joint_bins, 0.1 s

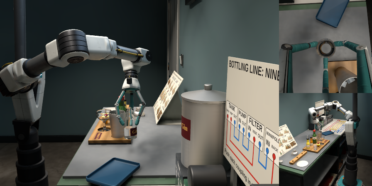R joints 122 29 -117 89 -81 100 85, 553 -199 133, -2 -44 -90, -84 49 -22, 51, tips 0 -31 198, 27 17 199, -28 17 198. Torso joints 290. Base. Camera 615 -1276 481, -2 98 -19, 100 2 -2

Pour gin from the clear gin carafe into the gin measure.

133 127 131 124 131 134 124 53 128 128 128 128 128 128 128 128 128 128 128 128 128
